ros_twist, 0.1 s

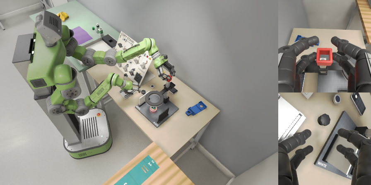R 498 -125 102, 61 10 -78, 75 -37 54, 49, tips 18 -32 146, 18 33 147, -18 33 147, -18 -33 146. L 708 -231 306, 39 -73 -56, -89 -46 -2, 22, tips 18 19 146, 18 -19 146, -18 -21 147, -18 21 147. Base. Camera 301 -986 1203, 16 60 -79, 97 -26 0

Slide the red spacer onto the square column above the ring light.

right_twist: {linear: {x: 0.000, y: 0.000, z: 0.000}, angular: {x: 0.00, y: 0.00, z: 0.00}}
right_gripper: {position: 0.049}
right_thumb: {thumb_x: 0.000, thumb_y: 0.000, thumb_z: 0.000}
right_index: {index_x: 0.000, index_y: 0.000, index_z: 0.000}
right_middle: {middle_x: 0.000, middle_y: 0.000, middle_z: 0.000}
right_ring: {ring_x: 0.000, ring_y: 0.000, ring_z: 0.000}
left_twist: {linear: {x: 0.007, y: 0.000, z: -0.064}, angular: {x: 0.05, y: 0.00, z: 0.00}}
left_gripper: {position: 0.022}
left_thumb: {thumb_x: 0.000, thumb_y: 0.000, thumb_z: 0.000}
left_index: {index_x: 0.000, index_y: 0.000, index_z: 0.000}
left_middle: {middle_x: 0.000, middle_y: 0.000, middle_z: 0.000}
left_ring: {ring_x: 0.000, ring_y: 0.000, ring_z: 0.000}
cmd_vel: {linear: {x: 0.000, y: 0.000}, angular: {z: 0.00}}
